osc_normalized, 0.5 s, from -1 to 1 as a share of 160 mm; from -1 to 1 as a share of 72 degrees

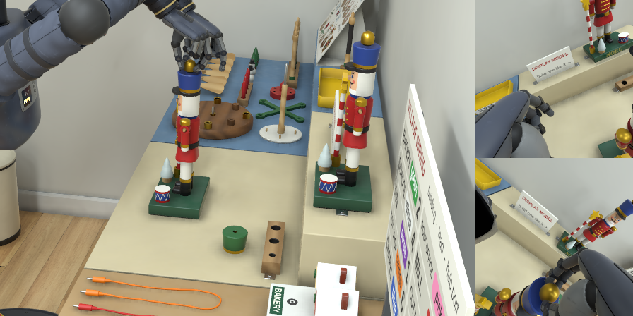R 503 25 361, 0 0 -100, 100 -5 0, 19, tips 14 27 124, 24 62 125, 6 60 125, -10 43 56, -22 42 51. L 525 174 312, 1 -24 -97, -100 -4 0, 47, tips 15 -4 124, 15 -89 125, 6 -43 74, -10 -40 66, -22 -39 60. Base. Camera 668 -1728 953, -2 90 -42, 100 5 5

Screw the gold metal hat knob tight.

[-0.003, -0.002, 0.001, 0.001, 0.001, -0.252, 0.90, 0.000, 0.000, 0.000, 0.000, 0.000, 0.000, 0.000, 0.000, 0.000, 0.000, 0.000, 0.000, 0.000, 0.000, 0.000, 0.000, 0.000, 0.000, 0.000, 0.000, 0.000, 0.02, 0.000, 0.000, 0.000, 0.000, 0.000, 0.000, 0.000, 0.000, 0.000, 0.000, 0.000, 0.000, 0.000, 0.000, 0.000, 0.000, 0.000, 0.000]
